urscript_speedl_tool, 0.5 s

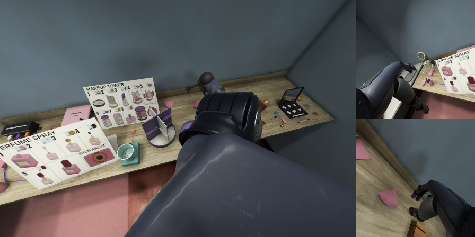R 175 570 606, 34 94 6, -19 0 98, 24, tips 15 28 124, 24 66 126, 7 67 125, -10 40 66, -22 39 60. L -581 312 -108, -34 91 25, 73 42 -54, 96, tips 15 12 123, 24 -105 124, 6 -106 125, -10 -40 66, -21 -39 60. Base. Head -59 56. Camera 753, 0 83 56, 100 0 0

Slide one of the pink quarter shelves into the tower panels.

speedl(in_tool([0.067, -0.002, 0.183, 0.00, 0.00, 0.00]), a=5) # right
rq_move(191) # right
set_thumb([0.000, 0.000, 0.000]) # right
set_index([0.000, 0.000, 0.000]) # right
set_middle([0.000, 0.000, 0.000]) # right
set_ring([0.000, 0.000, 0.000]) # right
set_little([0.000, 0.000, 0.000]) # right
speedl(in_tool([0.000, 0.000, 0.000, 0.00, 0.00, 0.00]), a=5) # left
rq_move(0) # left
set_thumb([0.000, 0.000, 0.000]) # left
set_index([0.000, 0.000, 0.000]) # left
set_middle([0.000, 0.000, 0.000]) # left
set_ring([0.000, 0.000, 0.000]) # left
set_little([0.000, 0.000, 0.000]) # left
set_base([0.000, 0.000, 0.000])
set_head([0.00, 0.00])
